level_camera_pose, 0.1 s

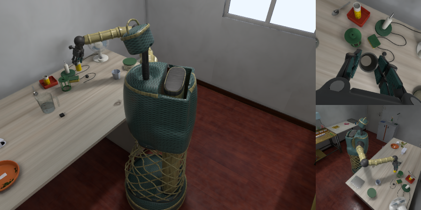R -708 1073 1829, -34 92 20, 52 1 85, 47. Base. Camera 1350, 0 65 76, 100 0 0
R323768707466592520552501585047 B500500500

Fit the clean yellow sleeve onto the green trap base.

R318768720467592522555500583046
